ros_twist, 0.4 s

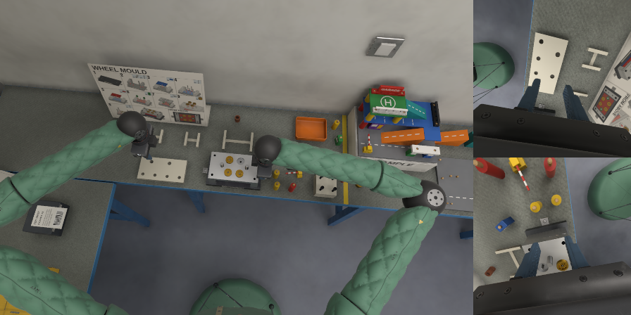R 646 -104 136, 0 0 -100, -99 11 0, 44. L 709 309 172, 0 0 -100, 99 -10 0, 42. Base. Camera 280 -7 1248, 35 0 -94, 0 -100 0

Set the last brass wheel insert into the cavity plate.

right_twist: {linear: {x: -0.009, y: -0.223, z: 0.000}, angular: {x: 0.00, y: 0.00, z: 0.00}}
right_gripper: {position: 0.044}
left_twist: {linear: {x: 0.000, y: 0.001, z: 0.000}, angular: {x: 0.00, y: 0.00, z: 0.00}}
left_gripper: {position: 0.042}
cmd_vel: {linear: {x: 0.000, y: 0.000}, angular: {z: 0.000}}
